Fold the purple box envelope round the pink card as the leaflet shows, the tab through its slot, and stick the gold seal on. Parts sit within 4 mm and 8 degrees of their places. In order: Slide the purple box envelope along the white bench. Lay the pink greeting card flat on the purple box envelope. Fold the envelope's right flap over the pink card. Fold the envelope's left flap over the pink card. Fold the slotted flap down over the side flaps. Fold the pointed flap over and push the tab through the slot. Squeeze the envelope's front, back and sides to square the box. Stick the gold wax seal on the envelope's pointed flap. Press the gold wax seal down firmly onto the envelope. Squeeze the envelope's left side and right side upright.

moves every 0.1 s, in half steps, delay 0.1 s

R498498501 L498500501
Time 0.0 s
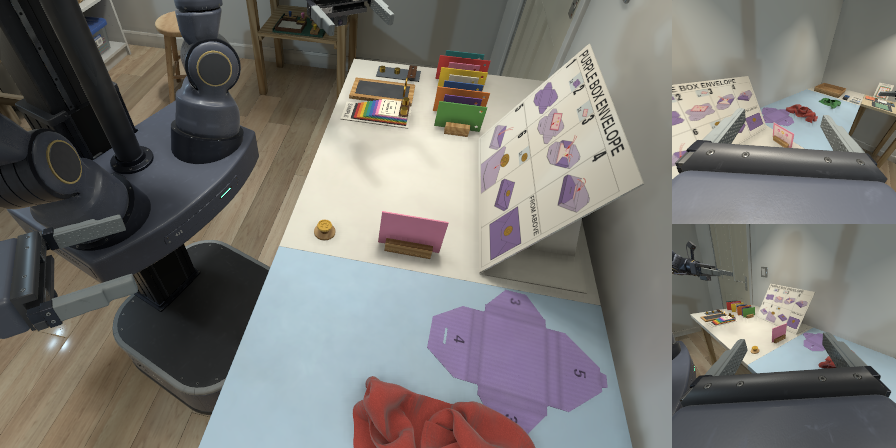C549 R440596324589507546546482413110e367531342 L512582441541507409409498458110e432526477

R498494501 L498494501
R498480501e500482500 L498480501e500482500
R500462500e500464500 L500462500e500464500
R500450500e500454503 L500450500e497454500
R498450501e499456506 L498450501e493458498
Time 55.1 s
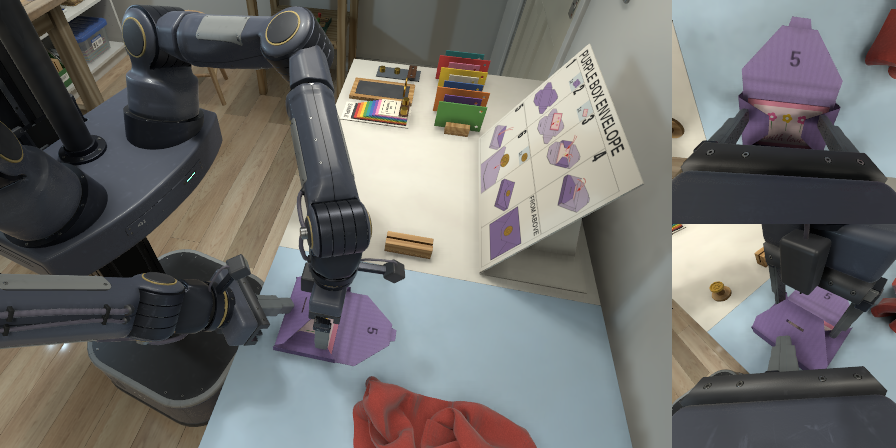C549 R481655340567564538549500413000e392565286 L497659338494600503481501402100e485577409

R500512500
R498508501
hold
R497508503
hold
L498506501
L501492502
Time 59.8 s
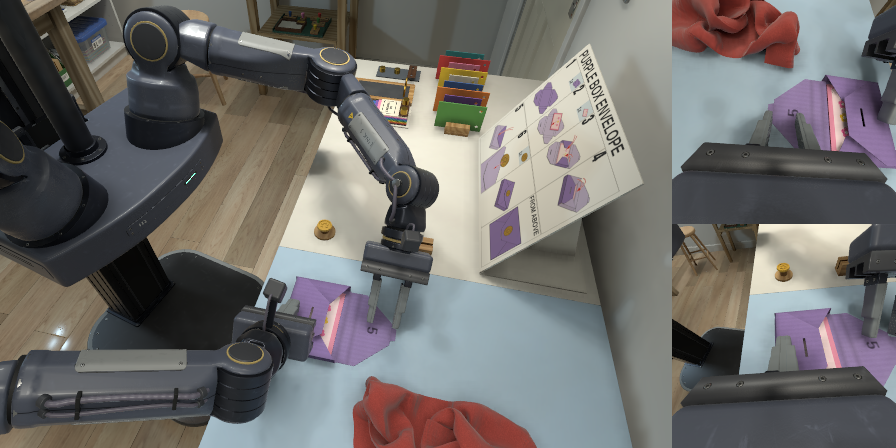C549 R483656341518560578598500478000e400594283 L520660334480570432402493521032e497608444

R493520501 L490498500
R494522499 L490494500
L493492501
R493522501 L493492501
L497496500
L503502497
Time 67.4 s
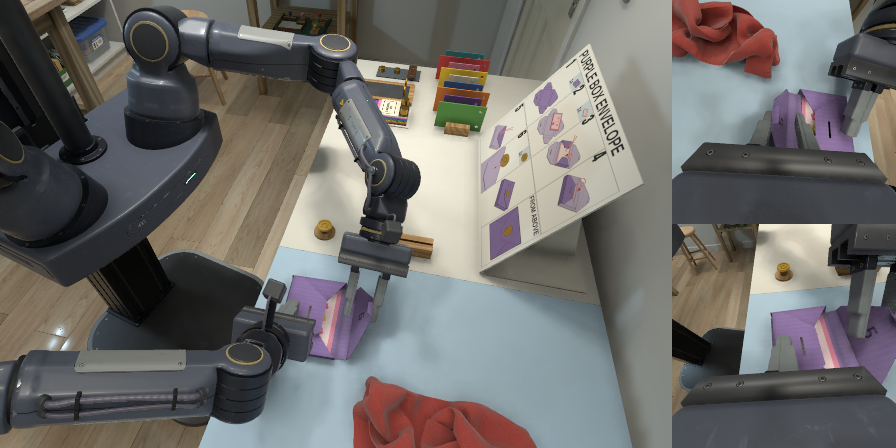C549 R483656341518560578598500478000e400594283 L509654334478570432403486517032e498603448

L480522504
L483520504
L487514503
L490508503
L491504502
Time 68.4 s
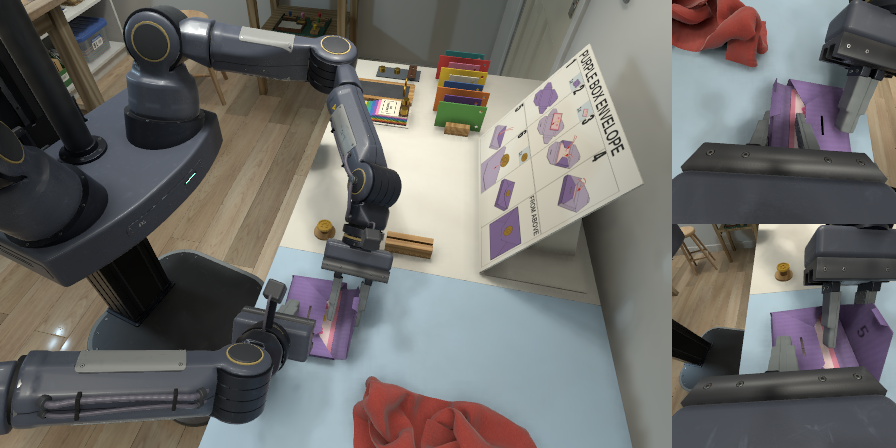C549 R483656341518560578598500478000e400594283 L503659335478570432402486517032e498605450

L491488502501500507500
L491488502502500509500
L490492503501500507500
L488494502501500504500
R493518501494494502500 L487496503500500503500
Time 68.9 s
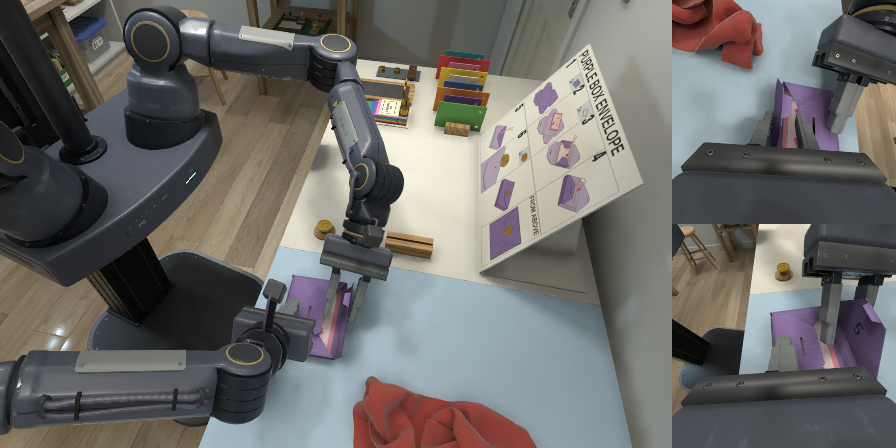C549 R483656341518560578598500478000e400594283 L501656335474569433403481517032e498604450

R494514499494490502500 L487498503
R496512498 L490500503
R496510498
R497510497 L496502501
R499510496
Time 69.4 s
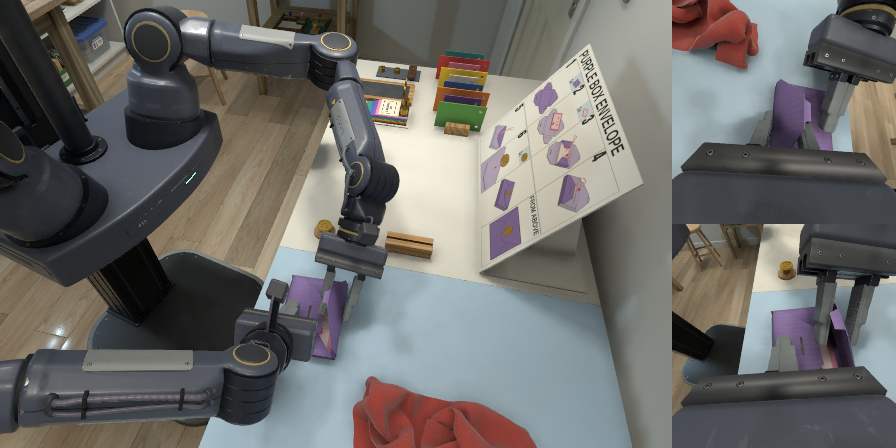C549 R483656341514560578598500482000e401594283 L499656335473569433404480517032e499604451

R499510496
R499510496
hold
R497510500 L500498503
R497510500 L506488511501500502500
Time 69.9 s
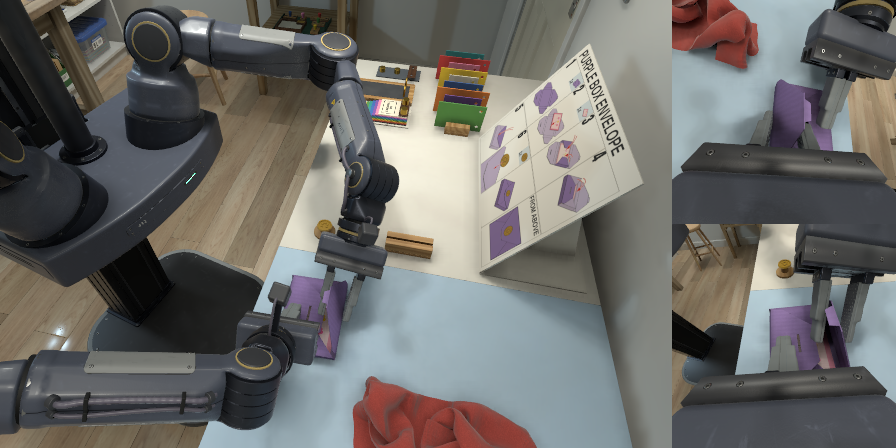C549 R483656339514561578598500482000e402594284 L499656335473569433404480517032e499604451

L517474520501500504500
L534456532
L549450540
L570466541499500496500
L583494535498500488500
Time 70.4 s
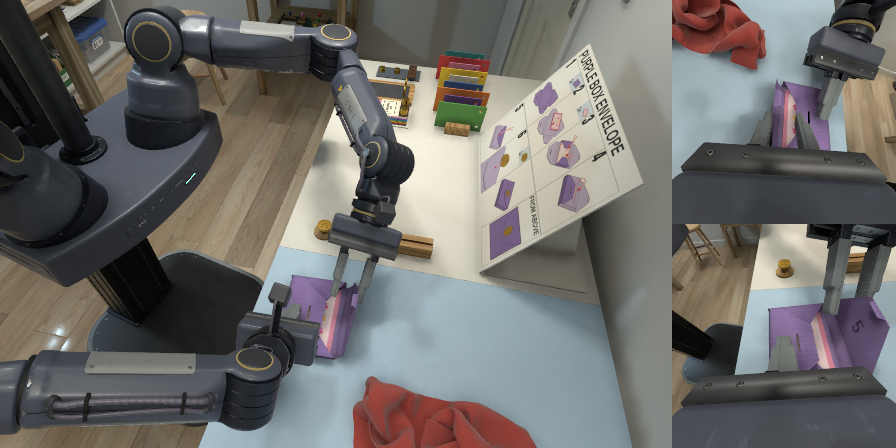C549 R484656339514561578598500482000e402594284 L506648341472569433404478517032e499601455

L573524523498500488500
L556546511500500490500
L531550503
L510540500
L499522498499500498500
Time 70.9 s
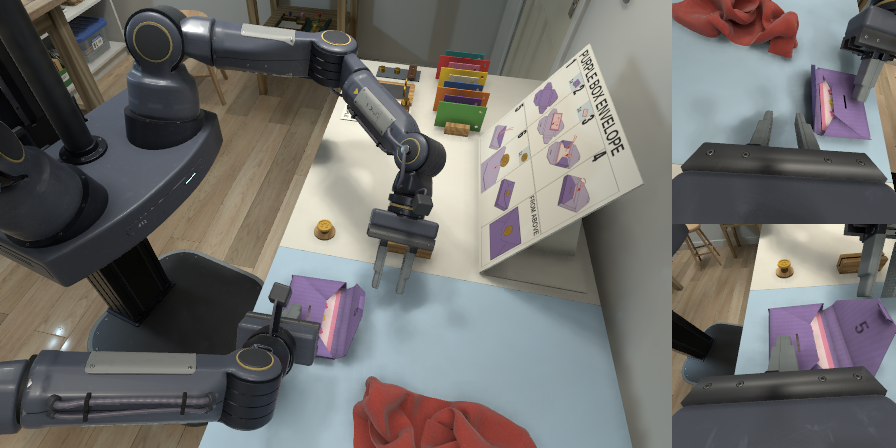C549 R484656339514561578598500482000e402594284 L523654347477570432403485518032e498605455

hold
hold
hold
L492498494500500500510
L486496483501500504500
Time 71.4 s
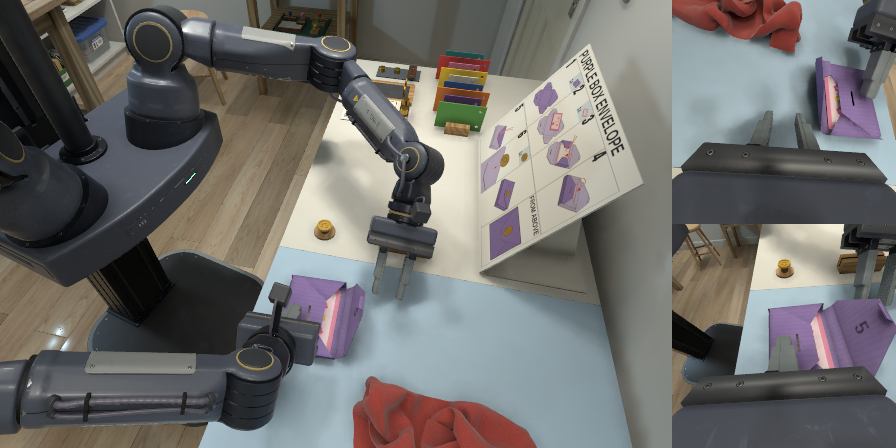C549 R484656339514561578598500482000e402594284 L522657346478570432403486518032e498607454

L478490474503500513500
L475486469504500520500
L470482473503500523500
L464480478505500522500
L460484486504500517500
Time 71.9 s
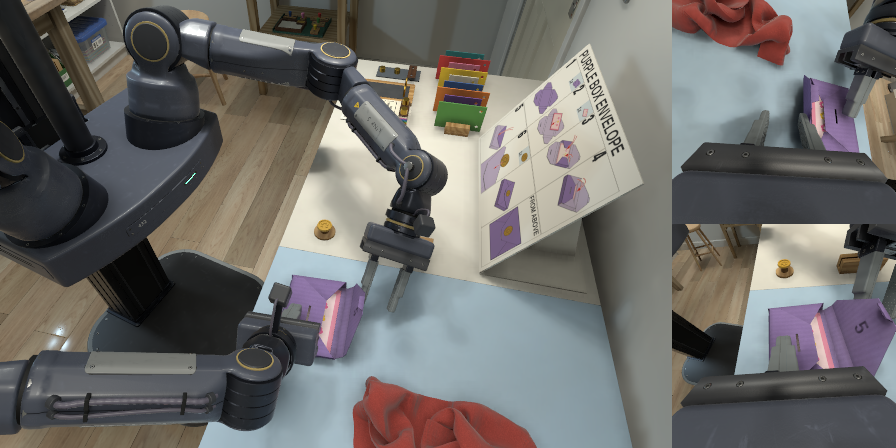C549 R484656339514561578598500482000e402594284 L515654339466567434406469517041e498607446

L459490495502500512500
R498508501 L461500503
R500508500 L465508508
R501508502 L468512508
R501508502 L472512507
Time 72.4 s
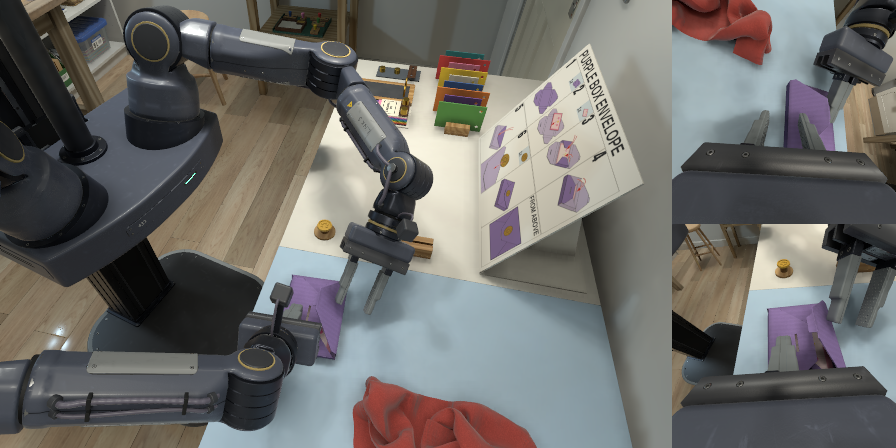C549 R484657339514561578598500482000e403594284 L507654339463566435408465517041e498607448

R500508500 L474508506
R500508500 L477502506500500497500
R502508499 L478500505498500494500
R504508499 L475500505499502493500
L478502502500504490500
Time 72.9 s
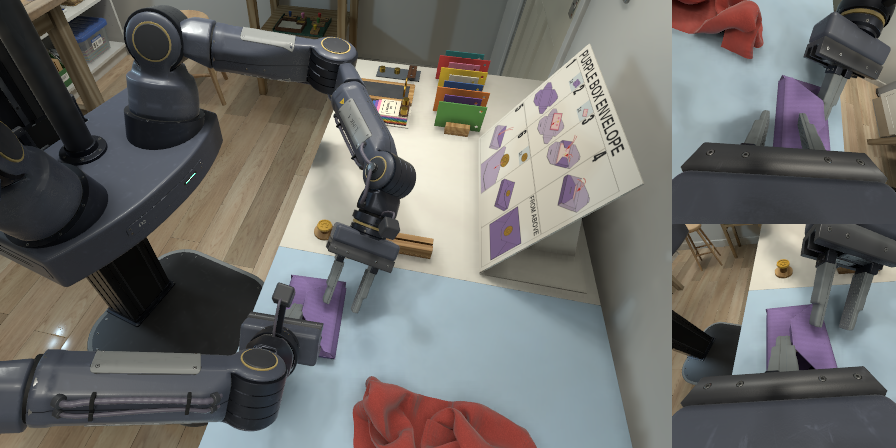C549 R485657339514561578598500482000e404594284 L501654340466566433407468516041e498606453

L490510503499502486500
L491514502499502483500
L490516503499502480500
R504508499 L490516503501502486500
R504508499 L496512501501502492500
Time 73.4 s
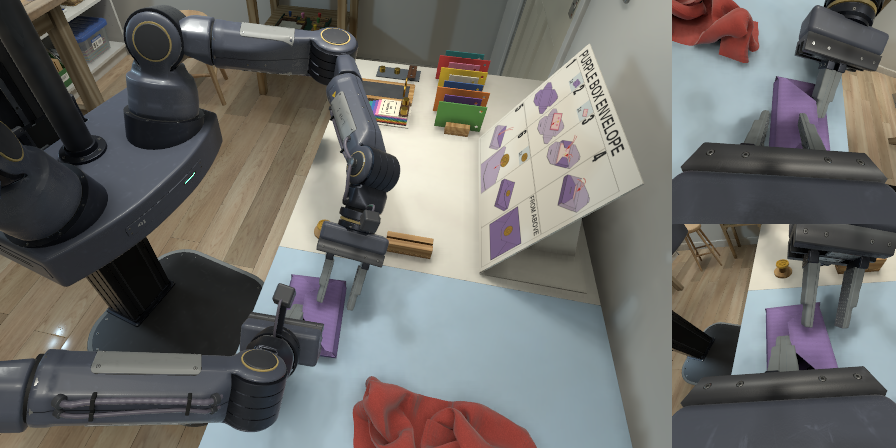C549 R485657339514561578598500482000e404594284 L499656340474569432403480517041e499604456

R504508499
L500500500
L498500501499500496500
R496508501 L497500500498500491500
R493508501e496508498 L496500501498500488500e500498500
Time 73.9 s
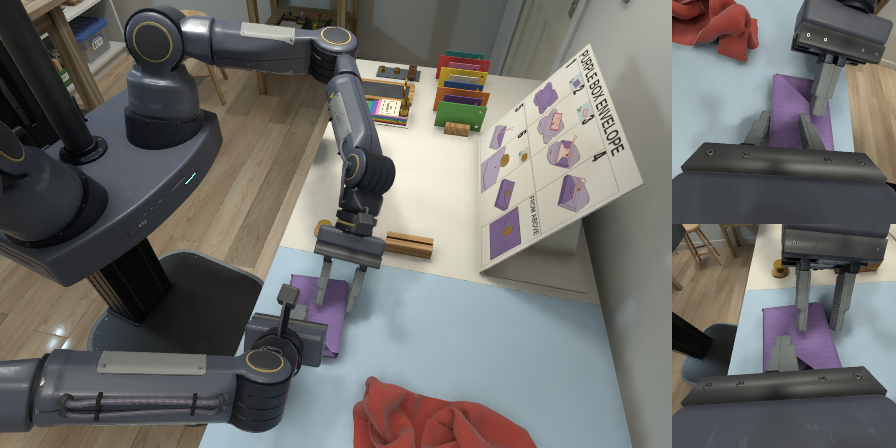C549 R486657339514561578598500482000e405594285 L499656340477570432403485518042e499603456

R493508501 L496502501497500487500e501484502
L497502503497500487500
R494508502 L498502501498500488500
L498502501500500490500
L498502501498500491500
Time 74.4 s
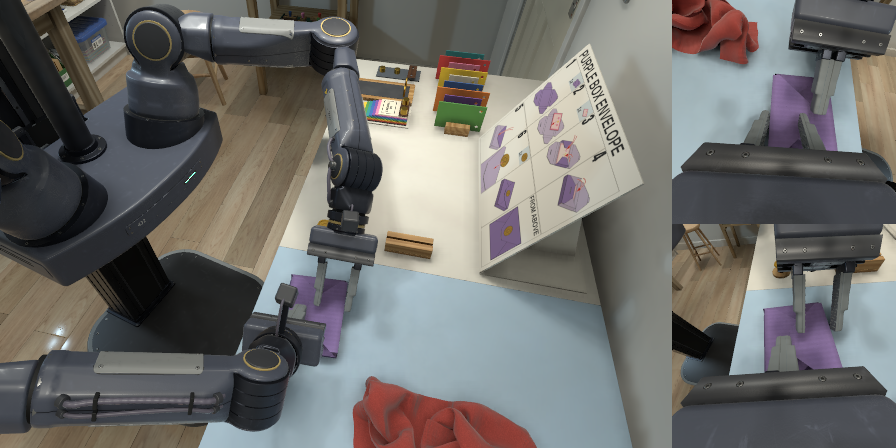C549 R486657339514561578598500482000e404595284 L499656340484570431402495518042e499599457

hold
hold
hold
R494508499
R493508501
R491508502 L500502500502500499500
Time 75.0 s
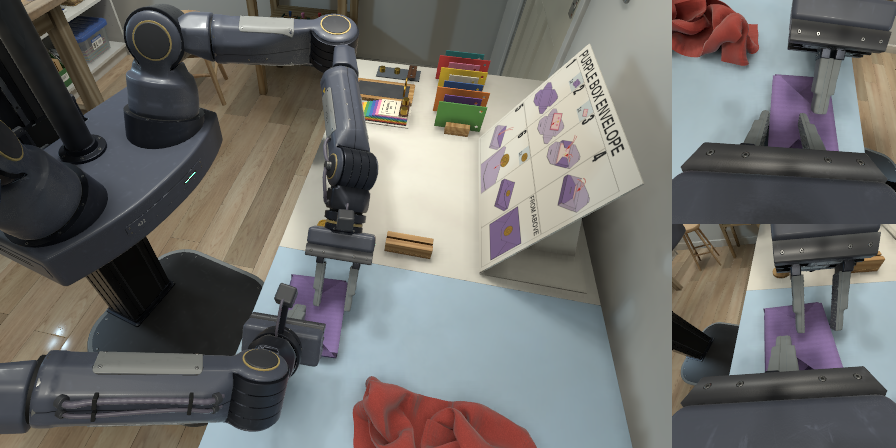C549 R485657339514561578598500482000e403595284 L499656340486570430402498518042e499598457

hold
R492506499 L498502501
R492506499
L498504501
R494508502
